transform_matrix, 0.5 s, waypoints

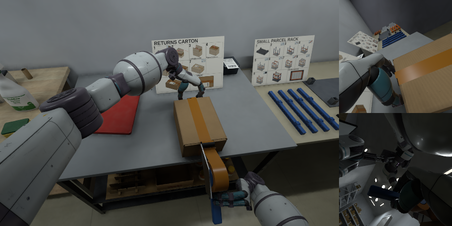R 325 -210 62, 1 100 6, -42 -5 91, 18, tips 20 37 153, 29 72 154, 6 78 155. L 795 -202 147, -12 0 -99, -10 100 1, 75, tips 22 -10 154, 30 -106 155, 6 -106 154. Base. Head -8 49. Camera 175 -11 755, 66 -9 -75, -13 -99 0
right matrix: -0.907 -0.420 0.009 0.325 0.033 -0.051 0.998 -0.210 -0.419 0.906 0.060 0.062; gripper: 0.018; thumb: 0.020 0.037 0.153; index: 0.029 0.072 0.154; middle: 0.006 0.078 0.155
left matrix: -0.988 -0.096 -0.119 0.795 -0.097 0.995 -0.002 -0.202 0.118 0.009 -0.993 0.147; gripper: 0.075; thumb: 0.022 -0.010 0.154; index: 0.030 -0.106 0.155; middle: 0.006 -0.106 0.154
base: 0.000 0.000 0.000
head: -0.131 0.847

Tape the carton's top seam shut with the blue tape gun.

right matrix: -0.877 -0.480 -0.001 0.324 0.019 -0.036 0.999 -0.211 -0.480 0.876 0.041 0.017; gripper: 0.002; thumb: 0.035 0.068 0.142; index: 0.029 0.059 0.149; middle: 0.006 0.064 0.149
left matrix: -0.989 -0.091 -0.120 0.794 -0.091 0.996 -0.002 -0.201 0.120 0.009 -0.993 0.147; thumb: 0.021 -0.011 0.154; index: 0.030 -0.105 0.155
